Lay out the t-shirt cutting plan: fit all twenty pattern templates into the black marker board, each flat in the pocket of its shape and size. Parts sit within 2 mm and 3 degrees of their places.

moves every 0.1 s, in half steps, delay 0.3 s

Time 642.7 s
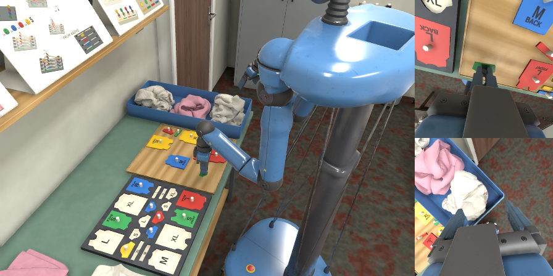C538 R556718656474591534580500560094e609714587 L498757525500600501521499598011e561717479

L420500410498504501500
L422500409
L423500410497504500500
L422500411497504500500
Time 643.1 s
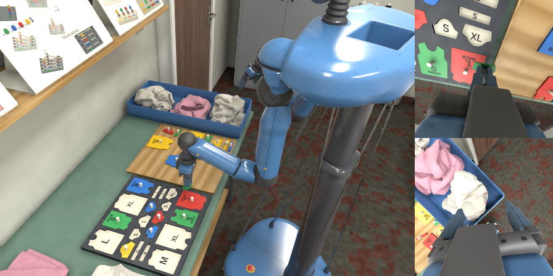C538 R556718657474591534580500560094e609714587 L481757505500600501523499597011e557718484

L422498411498504501500
L420498410498504501500
L420500410498504501500
L422502411498504501500
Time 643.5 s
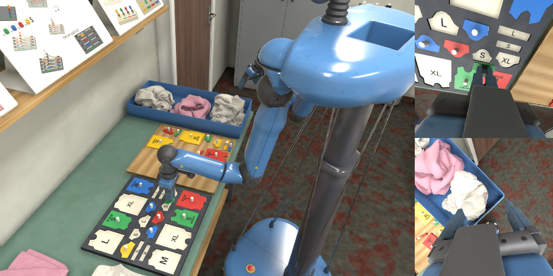C538 R556718657474591534580500560094e609714587 L464757485501600501526499596011e543717485

L425502416498504501500
L431502424
L445504439498502501500
L460506455
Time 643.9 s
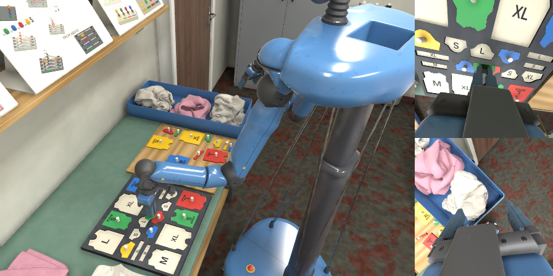C538 R556718657474591534580500560094e609714587 L447757465501600500529499596011e526714480

L475504471500502503500
L486504485
hold
hold
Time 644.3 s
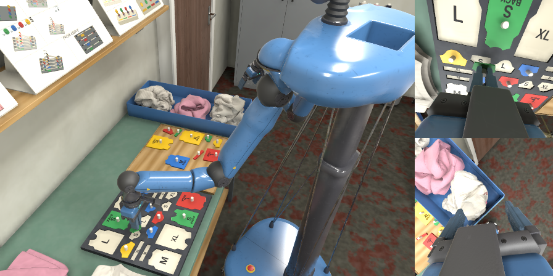C538 R556718656474591534580500560094e609714587 L437758453500600500531500595011e514708474

L500498500
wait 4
L502510499500502500500
L502522499
L502526499500502500500
